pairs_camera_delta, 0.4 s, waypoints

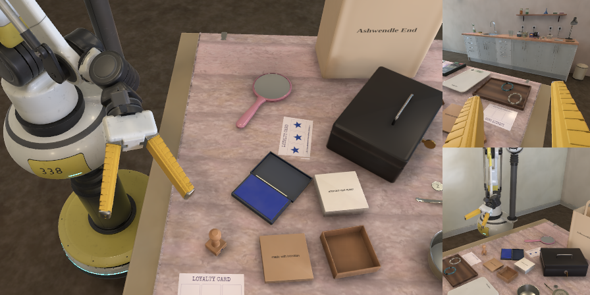R -117 97 615, 31 89 -33, -91 18 -37, 111. Camera 739, -2 -61 -79

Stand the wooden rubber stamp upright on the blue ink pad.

position x=+82 y=+29 z=+105 rotation rx=+22.3 ry=-9.1 rz=-11.7 grip=-48
